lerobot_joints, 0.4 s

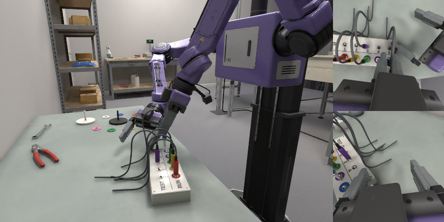R joints 81 18 64 90 -13 33 -94, 576 94 57, 64 62 -46, 73 -68 9, 94. L joints 145 -2 10 120 50 0 -58, 505 160 117, 41 -12 -90, -28 -96 0, 12. Torso joints 720. Camera 700 718 344, -33 -90 -28, -94 35 -1
{"right_j1.pos": 80.9, "right_j2.pos": 17.9, "right_j3.pos": 63.8, "right_j4.pos": 89.9, "right_j5.pos": -13.2, "right_j6.pos": 33.1, "right_j7.pos": -94.0, "right_grip.pos": 100, "left_j1.pos": 145.0, "left_j2.pos": -2.3, "left_j3.pos": 9.5, "left_j4.pos": 120.4, "left_j5.pos": 49.8, "left_j6.pos": 0.4, "left_j7.pos": -58.0, "left_grip.pos": 12, "t1.pos": 719.9}

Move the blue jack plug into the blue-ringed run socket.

{"right_j1.pos": 80.9, "right_j2.pos": 17.2, "right_j3.pos": 63.0, "right_j4.pos": 89.1, "right_j5.pos": -12.7, "right_j6.pos": 33.3, "right_j7.pos": -94.5, "right_grip.pos": 100, "left_j1.pos": 145.7, "left_j2.pos": -1.8, "left_j3.pos": 10.7, "left_j4.pos": 122.1, "left_j5.pos": 49.4, "left_j6.pos": 2.0, "left_j7.pos": -58.1, "left_grip.pos": 0, "t1.pos": 719.3}
